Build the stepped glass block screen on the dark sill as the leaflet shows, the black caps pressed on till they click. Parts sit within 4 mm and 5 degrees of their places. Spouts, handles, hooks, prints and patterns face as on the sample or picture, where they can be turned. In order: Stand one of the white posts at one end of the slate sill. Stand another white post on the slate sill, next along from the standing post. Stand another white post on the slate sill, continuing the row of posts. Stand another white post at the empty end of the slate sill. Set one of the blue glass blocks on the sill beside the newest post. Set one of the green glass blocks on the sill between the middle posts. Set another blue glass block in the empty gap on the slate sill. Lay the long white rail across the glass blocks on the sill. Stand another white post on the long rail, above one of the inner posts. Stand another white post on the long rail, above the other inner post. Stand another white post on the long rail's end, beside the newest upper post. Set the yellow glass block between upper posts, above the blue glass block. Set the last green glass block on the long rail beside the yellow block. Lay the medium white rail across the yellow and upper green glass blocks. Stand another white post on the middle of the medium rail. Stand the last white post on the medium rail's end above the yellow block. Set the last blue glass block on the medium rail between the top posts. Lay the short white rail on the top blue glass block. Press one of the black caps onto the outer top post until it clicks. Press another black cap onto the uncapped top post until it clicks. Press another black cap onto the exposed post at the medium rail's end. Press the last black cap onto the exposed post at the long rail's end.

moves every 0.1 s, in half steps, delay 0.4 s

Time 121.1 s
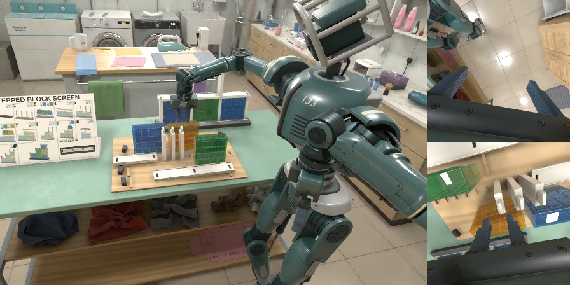C532 R477666546496599513404499473029e539603583 L559625373500600500465500407110e614593326

R500518500
R501536502
R501552502e491506494
R500556500
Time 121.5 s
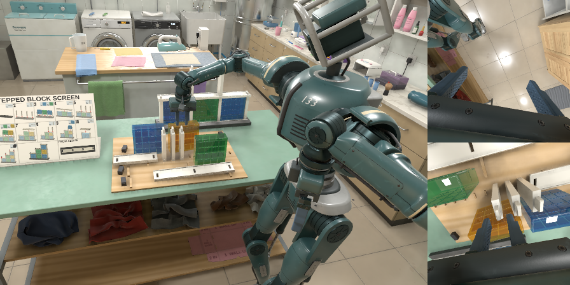C532 R476668543495599513404499473029e538604582 L559625373500600500465500407110e614593326

R500546500
R501534502500500500471
R500520500
hold
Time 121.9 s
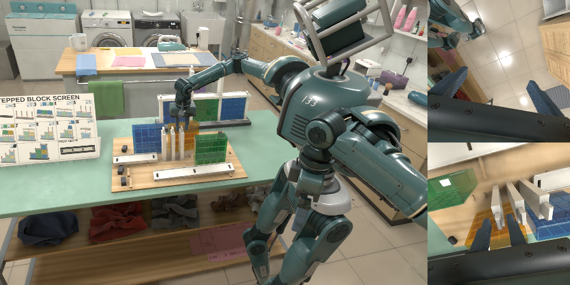C532 R476676543496599513404499473029e537605582 L559625373500600500465500407110e614593326

R500502500
hold
hold
hold
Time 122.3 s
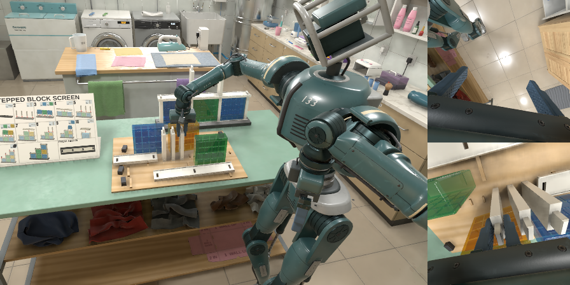C532 R476682543496599513404499473019e536607581 L559625373500600500465500407110e614593326

hold
R500480500
R500454500
R500426500
R500406500
R500396500
R504394505
